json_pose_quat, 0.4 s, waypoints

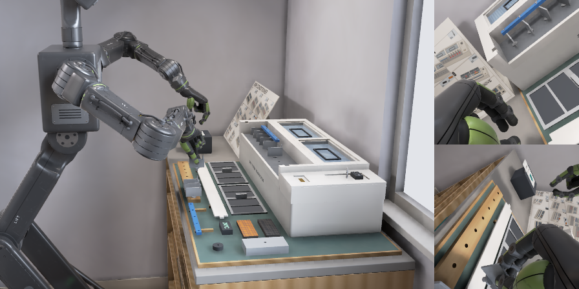R 404 -29 112, 41 7 -91, 0 100 8, 0, tips 15 42 123, 24 53 126, 6 53 125, -10 40 61, -21 40 55. L 445 258 182, 0 0 -100, -100 -1 0, 11, tips 15 -34 124, 23 -60 125, 6 -60 125, -10 -40 66, -21 -40 59. Base. Camera 196 -1763 639, 15 95 -26, 99 -16 1
{"right": {"position": [0.404, -0.029, 0.112], "rotation": [0.210, 0.009, 0.977, 0.038], "gripper": 0.000, "thumb": [0.015, 0.042, 0.123], "index": [0.024, 0.053, 0.126], "middle": [0.006, 0.053, 0.125], "ring": [-0.010, 0.040, 0.061], "little": [-0.021, 0.040, 0.055]}, "left": {"position": [0.445, 0.258, 0.182], "rotation": [0.001, -0.709, 0.705, -0.002], "gripper": 0.011, "thumb": [0.015, -0.034, 0.124], "index": [0.023, -0.060, 0.125], "middle": [0.006, -0.060, 0.125], "ring": [-0.010, -0.040, 0.066], "little": [-0.021, -0.040, 0.059]}, "base": [0.000, 0.000, 0.000]}

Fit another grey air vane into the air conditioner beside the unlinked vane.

{"right": {"position": [0.484, -0.066, 0.158], "rotation": [0.210, 0.011, 0.977, 0.044], "thumb": [0.022, 0.081, 0.097], "index": [0.017, 0.028, 0.112], "middle": [0.004, 0.033, 0.112], "ring": [-0.010, 0.040, 0.058], "little": [-0.021, 0.040, 0.053]}, "left": {"gripper": 0.012, "index": [0.023, -0.059, 0.125]}}
